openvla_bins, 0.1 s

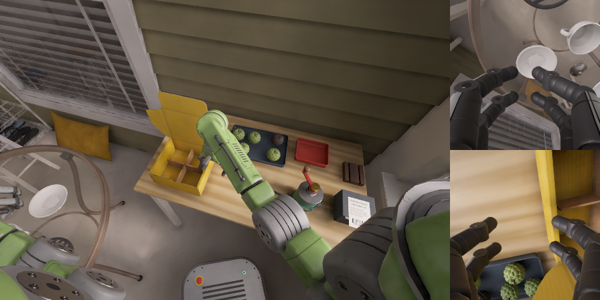R -34 62 779, 1 53 85, -88 -41 26, 65, tips 18 -41 147, 18 40 146, -18 40 146, -18 -40 146. L -670 166 609, -13 33 93, -90 36 -25, 16, tips 18 15 146, 18 -16 146, -18 -16 147, -18 16 147. Base. Camera 804, 0 -57 -82

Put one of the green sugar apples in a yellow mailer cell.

146 129 131 129 134 135 133 128 128 128 128 128 128 128 128 128 128 128 128 128 128 128 128 128 128 32 128 128 128 128 128 128 128 128 128 128 128 128 128 128 128
